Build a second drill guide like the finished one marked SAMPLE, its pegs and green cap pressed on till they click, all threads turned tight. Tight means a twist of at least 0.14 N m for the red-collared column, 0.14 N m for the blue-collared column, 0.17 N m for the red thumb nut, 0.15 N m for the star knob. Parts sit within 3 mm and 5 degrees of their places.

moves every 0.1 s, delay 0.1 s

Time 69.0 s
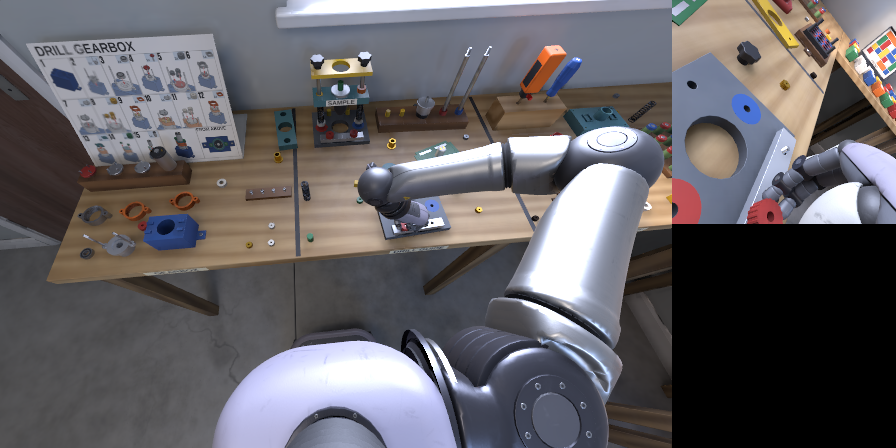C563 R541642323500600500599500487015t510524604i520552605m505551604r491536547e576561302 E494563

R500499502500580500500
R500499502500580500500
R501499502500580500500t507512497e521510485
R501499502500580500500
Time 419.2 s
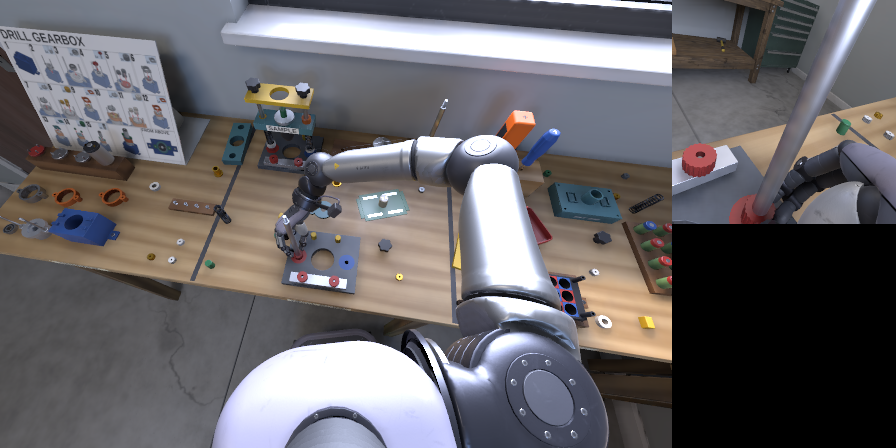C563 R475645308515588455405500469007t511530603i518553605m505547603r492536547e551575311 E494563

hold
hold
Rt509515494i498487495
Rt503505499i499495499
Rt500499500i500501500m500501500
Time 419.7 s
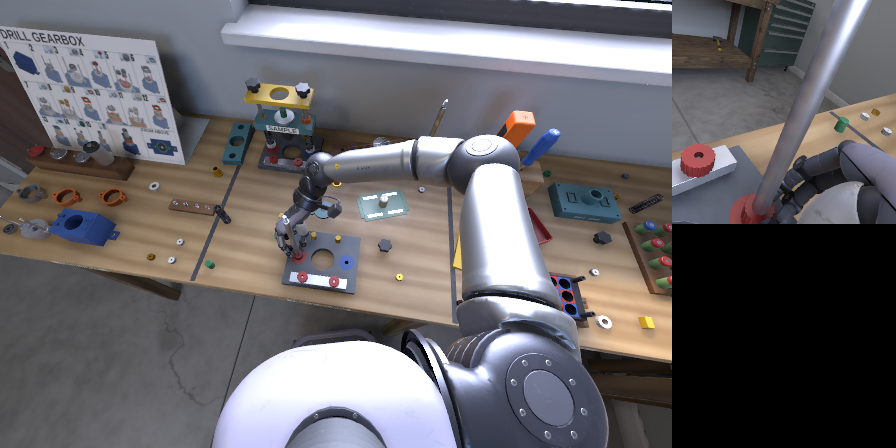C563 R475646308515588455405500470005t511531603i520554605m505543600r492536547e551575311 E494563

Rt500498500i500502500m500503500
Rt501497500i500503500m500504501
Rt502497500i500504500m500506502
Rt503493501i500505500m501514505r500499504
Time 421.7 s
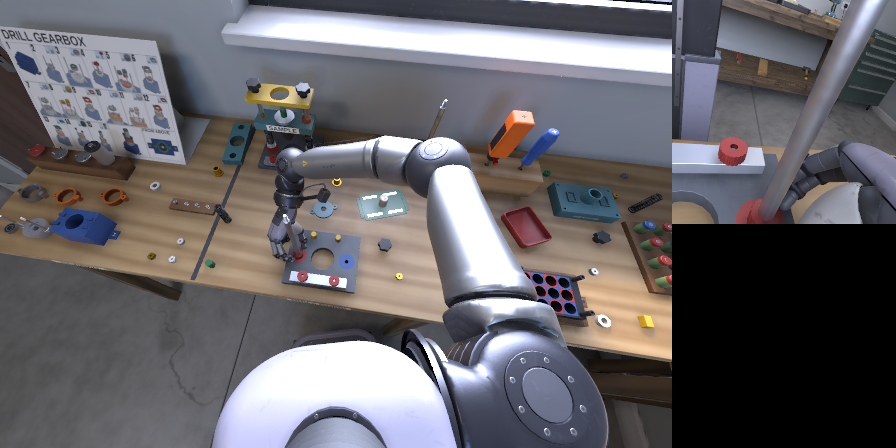C563 R475645307534588466430500429028t513519604i519559606m506559606r492534555e536577313 E494563

hold
hold
R501502499t500505500i500494500m500495500
R502502499
Ri500494500
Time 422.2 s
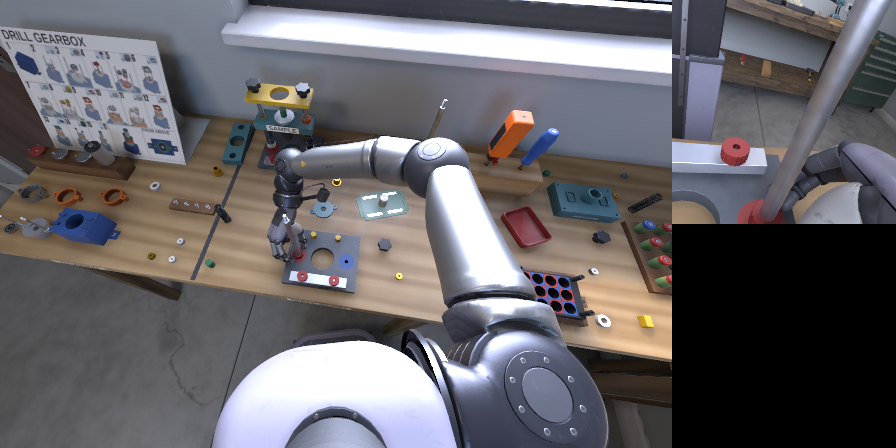C563 R475645307534588466431499428026t513520604i519558606m505559605r492534555e535578314 E494563

Rt500504500i500495500m500495500
Rt500499500i500499499
Ri500499499m500496500
R502502500500506499500t501507498i500494498m500498499
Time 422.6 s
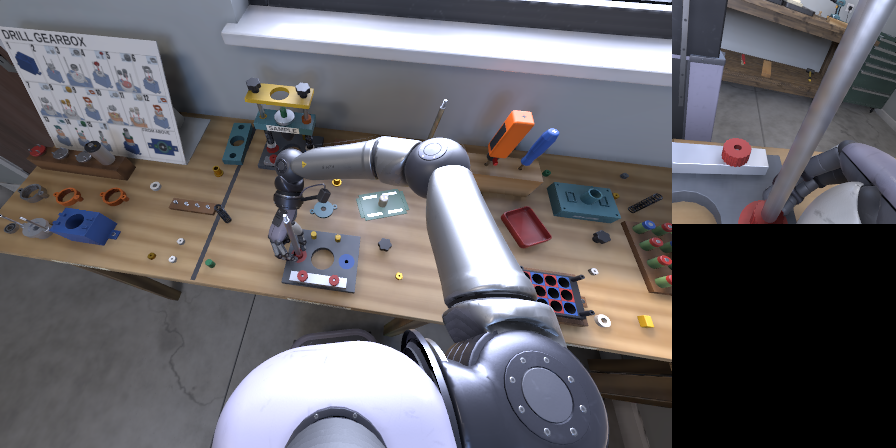C563 R475645307534588466431499428019t512523605i520554606m506554605r492534555e535578314 E494563

R503501500500513499500t502521494i498487497m499492497r500500498
R503501501500519499500t504532487i497482494m499487494
R503501500501521500500t505532485i497482493m499485493r500500497
R503501500501522500500t506532485i497480492m499484493
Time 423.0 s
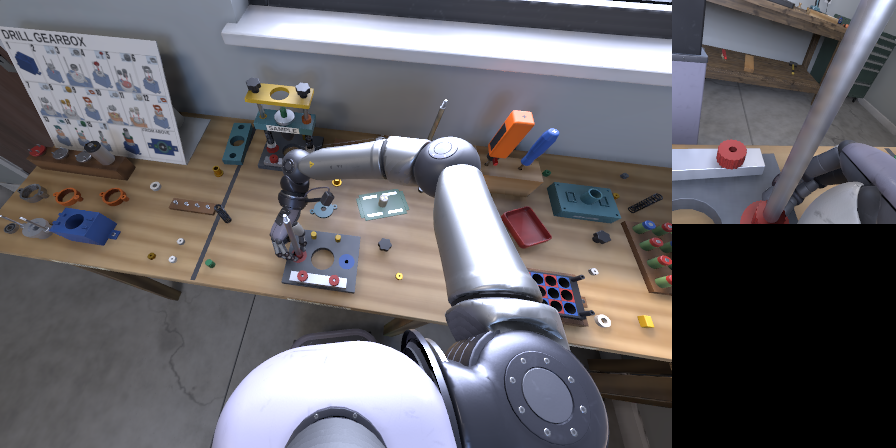C563 R475645307530587462422500438014t510526604i520552606m505553604r492534554e539577314 E494563

R502501500500522500500t507531485r500500498
R502501499500522500500m499483492r500500498
R502502499500521500500t510530485r500500498
R501501499500516500500
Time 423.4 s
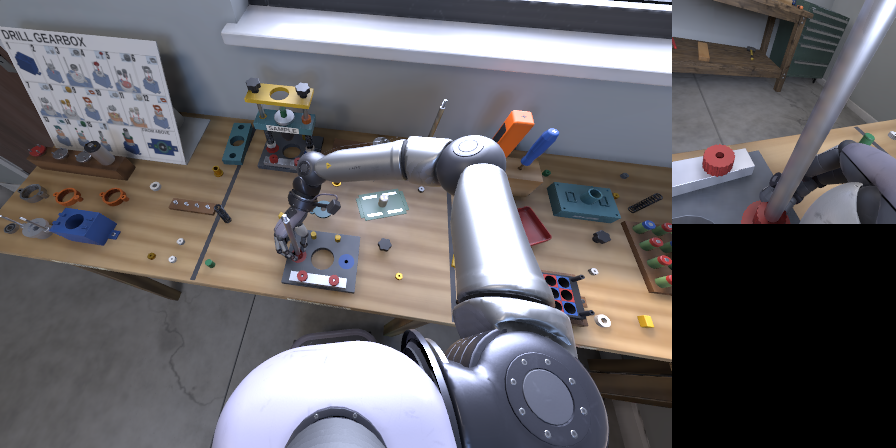C563 R476645307520588457410500457012t508527603i522551606m507554605r492534551e547576313 E494563

R501501498t511527488i495482492r500500498
Rt511526489r500500498
Rt511525490i494483493m495483492
Rt512523490i494484493m495485493r500501498
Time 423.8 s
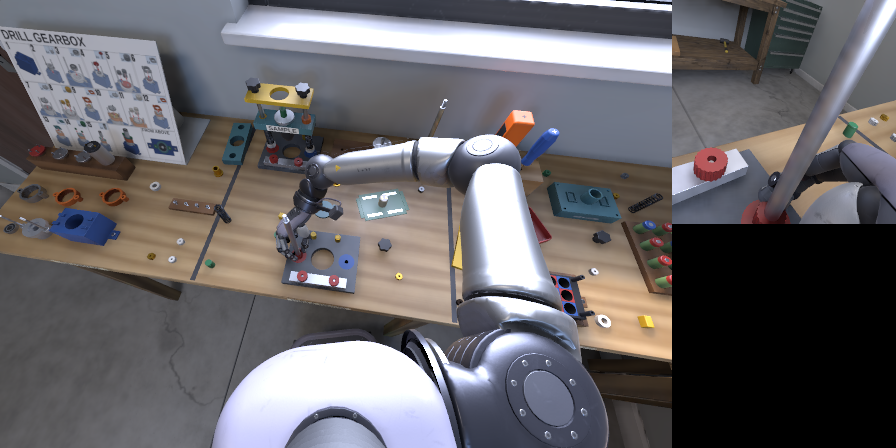C563 R476646306516588455406500467012t508527603i523550606m509554605r492534549e551575312 E494563

Rt512522491i495485493
Rt510518494i498488495m500489495
Rt504507499i499496499m501496499r500500501
Rt499500500i500501501m501501501r500499501
Rt500499499i500503500m501503500
Rt500498499i500504499m500504500
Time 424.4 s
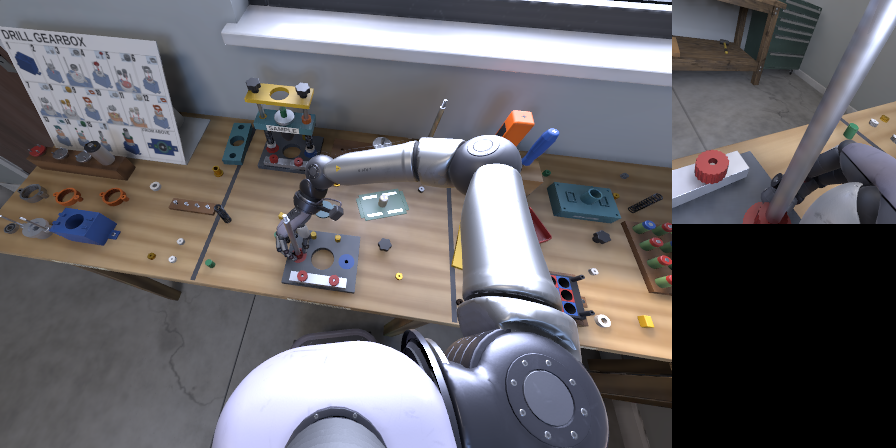C563 R476645306515588455406500467015t508525604i521552606m505554605r492535548e551575312 E494563

Rt500497499i500504499m500505500
Rt503491501i499511499m500510501r500500503
Rt504493501i499508500m500511501r500499505
Rt504495501m499512501
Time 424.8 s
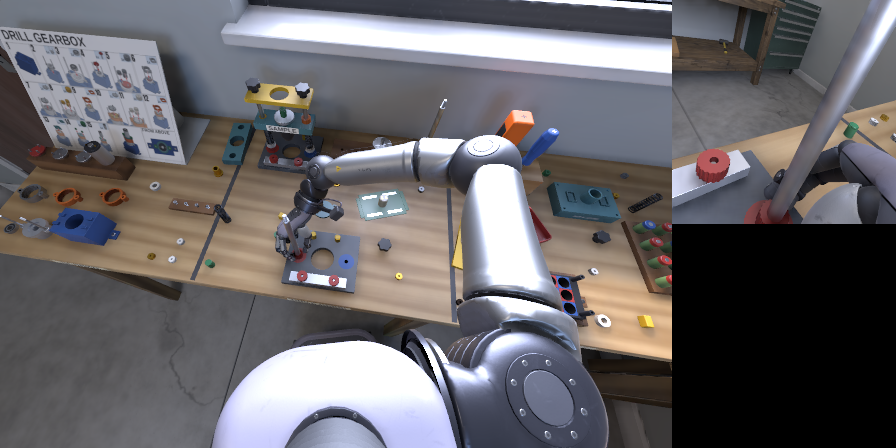C563 R476646306515588455405500467024t508521603i521557605m506558604r492534549e551575312 E494563

Ri500501500m499509502r500500504
Rm499507502
Ri500499500
hold
R499501499500500499500r500500501
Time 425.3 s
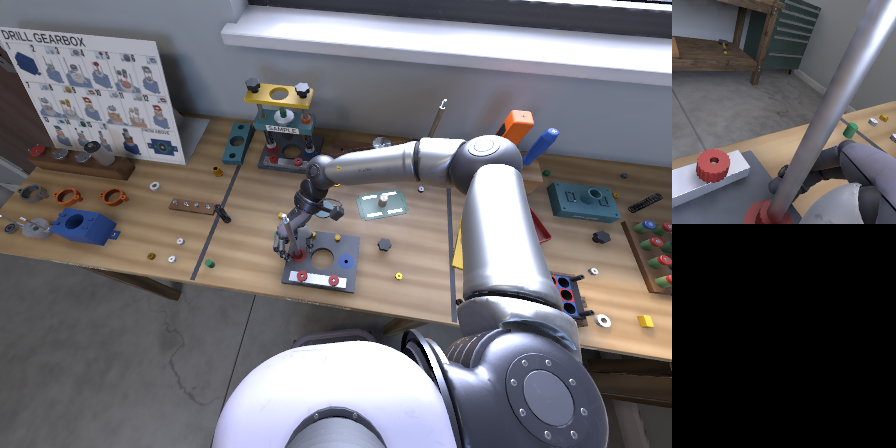C563 R476645306515588455405500468035t512516604i520563605m505566605r492534555e551575312 E494563

hold
Rm499504502
hold
R498500501t501502500i500499500m500499501
R495495510m500496500
R492487521m500495500
R489478533500496500500t500503500i500498500m500498500
R490471539501491500500t501514497i499492498m500494498r500501498
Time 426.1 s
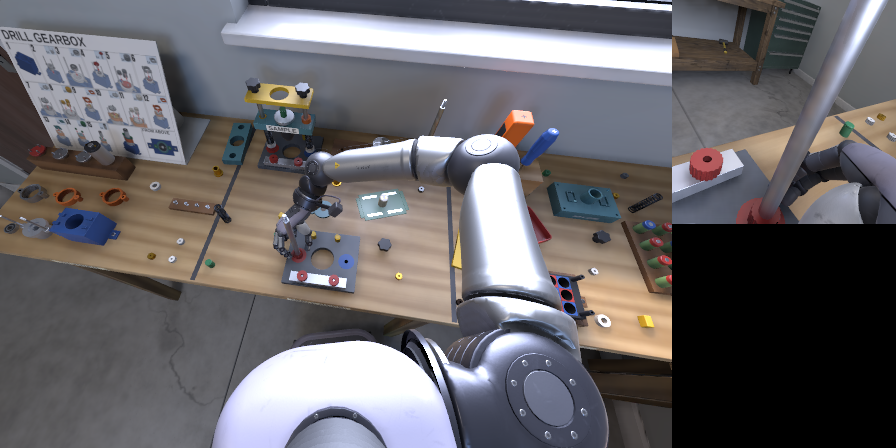C563 R475644309516588455405500468032t513518604i520561605m505563605r492534556e550575312 E494563

R498468541503483501500t500499500i500499500m500499500r499500500
R508466540504475502500t500497501i500502501
R519466536504468502500i501504501m500501501r500500501
R526467532504464503500
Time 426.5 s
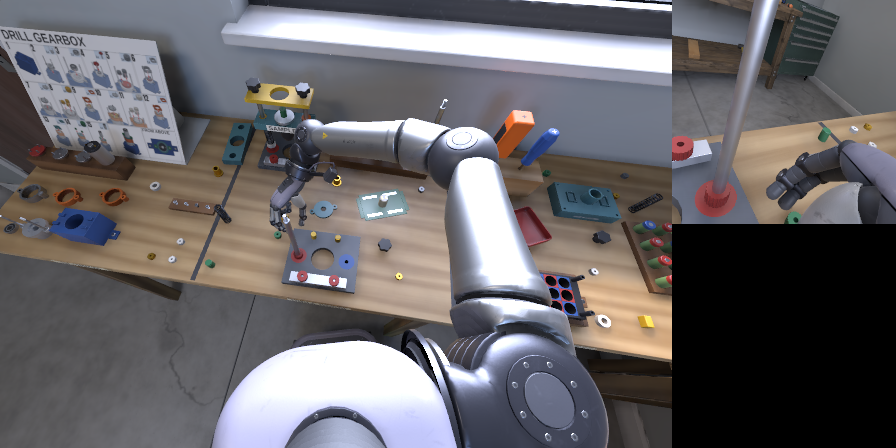C563 R474635322521589459411500454025t513521604i519558605m505560605r491534555e542572314 E494563

R530469528504461503500
R533471525504460504500
R534473522503458504500
R535475520502458505500
